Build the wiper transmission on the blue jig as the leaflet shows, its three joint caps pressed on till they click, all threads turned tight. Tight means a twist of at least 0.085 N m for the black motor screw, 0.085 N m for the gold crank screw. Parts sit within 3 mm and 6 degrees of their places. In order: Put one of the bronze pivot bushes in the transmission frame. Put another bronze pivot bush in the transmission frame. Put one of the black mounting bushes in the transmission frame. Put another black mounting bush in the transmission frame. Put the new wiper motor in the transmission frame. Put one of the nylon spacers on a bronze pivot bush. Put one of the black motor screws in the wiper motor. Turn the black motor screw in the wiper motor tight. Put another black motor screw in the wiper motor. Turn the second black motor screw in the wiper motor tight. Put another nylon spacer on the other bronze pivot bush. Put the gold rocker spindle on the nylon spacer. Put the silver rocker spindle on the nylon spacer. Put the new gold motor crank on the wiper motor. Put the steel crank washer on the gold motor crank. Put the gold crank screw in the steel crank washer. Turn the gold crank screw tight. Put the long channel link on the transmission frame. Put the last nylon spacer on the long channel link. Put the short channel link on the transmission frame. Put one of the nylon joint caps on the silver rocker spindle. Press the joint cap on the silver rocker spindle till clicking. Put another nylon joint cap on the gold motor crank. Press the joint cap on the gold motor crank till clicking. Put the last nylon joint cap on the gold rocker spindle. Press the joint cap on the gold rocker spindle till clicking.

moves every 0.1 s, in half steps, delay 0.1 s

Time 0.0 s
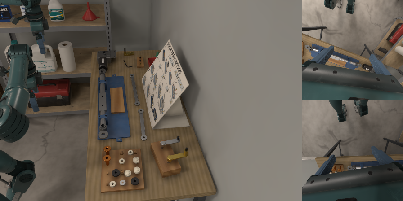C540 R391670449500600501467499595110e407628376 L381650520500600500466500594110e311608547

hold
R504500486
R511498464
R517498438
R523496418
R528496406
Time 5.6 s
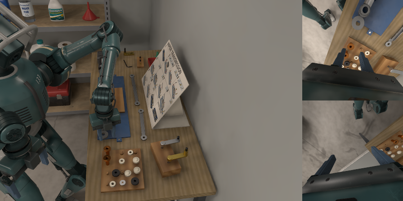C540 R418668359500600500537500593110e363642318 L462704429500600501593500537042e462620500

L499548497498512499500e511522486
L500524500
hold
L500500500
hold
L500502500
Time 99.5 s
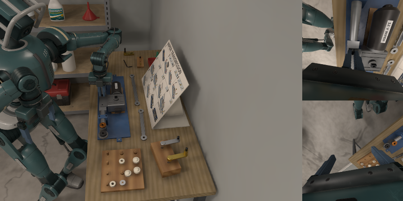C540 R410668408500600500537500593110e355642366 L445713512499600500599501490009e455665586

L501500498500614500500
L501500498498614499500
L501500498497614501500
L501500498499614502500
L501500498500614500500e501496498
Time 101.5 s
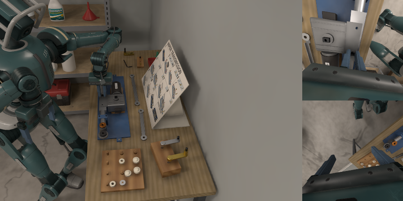C540 R410668408500600500537500593110e355642366 L445713512499600500400499493018e455664586

hold
L500500500500492500500
L500500500500452500500
L500500500500410500500
L500500500501390498500
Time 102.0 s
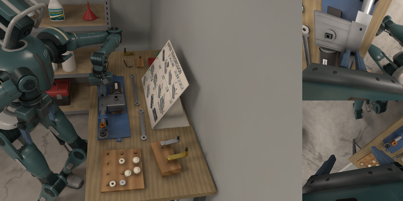C540 R410668408500600500537500593110e355642366 L445713512499600500405499469017e455664586

L500500500501386498500e501496498
L500500500500386500500
L500500500500386500500
L500500500500386500500
L500500500500386500500
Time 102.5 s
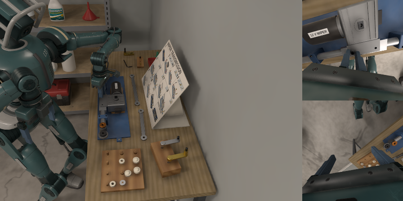C540 R410668408500600500537500593110e355642366 L445713512499600500481500402017e455665586

L500500500500386500500e500496500
L500500500500386500500
L500500500500386500500
L500500500500386500500
L500500500500386500500
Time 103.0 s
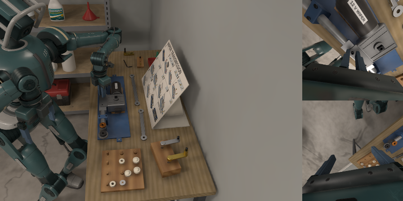C540 R410668408500600500537500593110e355642366 L445713512500600500577500436017e455665586

L500500500500386500500e500496496
L500500500500386500500
L500500500500386500500
L500500500500388500500
L500500500500386500500
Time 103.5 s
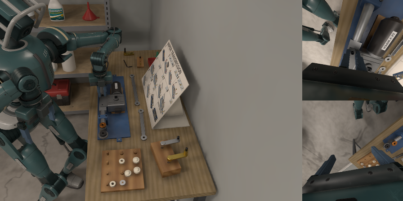C540 R410668408500600500537500593110e355642366 L445713512500600500593500536017e455665586

L500500500500386500500
L500500500500386500500e500498500
L500500500500386500500
L500500500500386500500
L500500500500386500500
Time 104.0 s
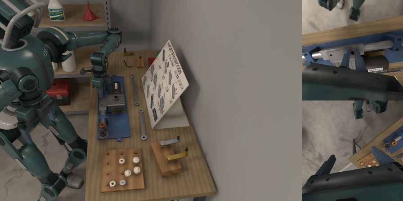C540 R410668408500600500537500593110e355642366 L445713512500600500514500599017e455665586

L500500500500386500500e501494503
L500500500500386500500
L500500500500390500500
L500500500500410500500
L500500500500436500483
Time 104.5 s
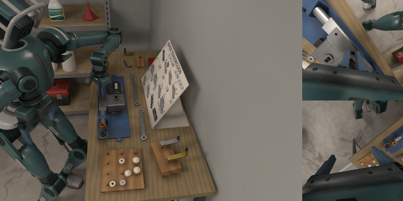C540 R410668408500600500537500593110e355642366 L445713512500600500422500562017e455665586

L500500500500466500500
L500500500500488500500
hold
L501500498500508500500
L501500498498548499500
